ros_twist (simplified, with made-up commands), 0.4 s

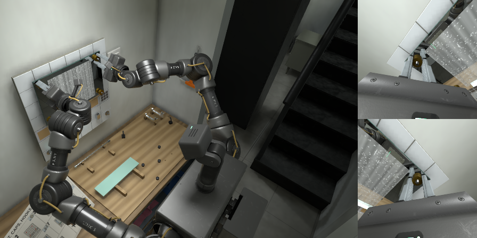R 719 -190 650, 100 -6 0, -3 -53 85, 24. L 733 79 651, 100 -5 0, -3 -45 -89, 24. Base. Camera -57 506 1315, 31 -64 -70, -84 -54 12

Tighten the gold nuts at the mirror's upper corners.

right_twist: {linear: {x: 0.001, y: 0.000, z: -0.001}, angular: {x: 2.09, y: -0.11, z: 0.00}}
right_gripper: {position: 0.015}
left_twist: {linear: {x: 0.001, y: -0.002, z: 0.000}, angular: {x: 2.09, y: -0.11, z: -0.01}}
left_gripper: {position: 0.015}
cmd_vel: {linear: {x: 0.000, y: 0.000}, angular: {z: 0.000}}
